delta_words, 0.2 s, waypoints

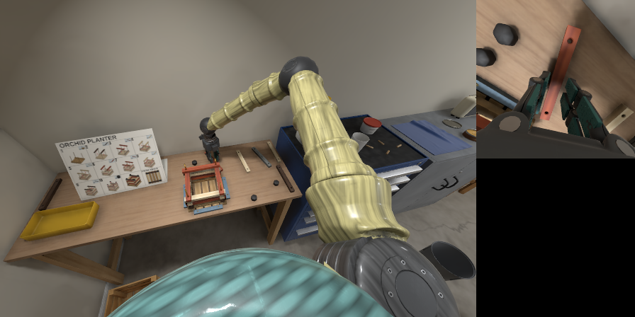R -149 740 719, 0 100 0, 81 0 58, 31. Base. Head -27 46. Camera 782, 0 72 69, 100 0 0

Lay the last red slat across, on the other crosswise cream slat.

R down 13 tipaway 0
